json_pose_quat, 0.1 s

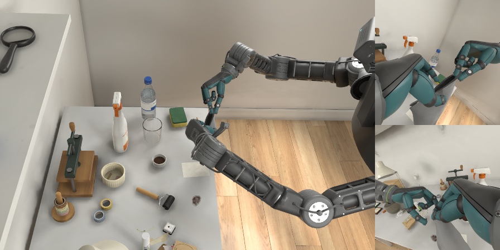R 631 -26 1088, -1 76 -64, 100 1 0, 0, tips 15 40 125, 17 52 126, 6 45 63, -10 43 56. L 649 14 1046, -47 -67 -57, -82 58 0, 22, tips 15 -21 124, 15 -73 125, 6 -43 74, -10 -41 66. Base. Camera 799 1005 2061, -6 -70 -71, -100 3 5
{"right": {"position": [0.631, -0.026, 1.088], "rotation": [0.300, -0.637, -0.645, -0.297], "gripper": 0.000, "thumb": [0.015, 0.040, 0.125], "index": [0.017, 0.052, 0.126], "middle": [0.006, 0.045, 0.063], "ring": [-0.010, 0.043, 0.056]}, "left": {"position": [0.649, 0.014, 1.046], "rotation": [0.410, 0.408, -0.788, 0.212], "gripper": 0.022, "thumb": [0.015, -0.021, 0.124], "index": [0.015, -0.073, 0.125], "middle": [0.006, -0.043, 0.074], "ring": [-0.010, -0.041, 0.066]}, "base": [0.000, 0.000, 0.000]}

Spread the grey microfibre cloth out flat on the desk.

{"right": {"thumb": [0.020, 0.078, 0.104], "index": [0.024, 0.015, 0.103], "ring": [-0.010, 0.042, 0.056]}, "left": {"position": [0.638, 0.014, 1.044], "rotation": [0.410, 0.408, -0.787, 0.212], "index": [0.015, -0.073, 0.126]}}
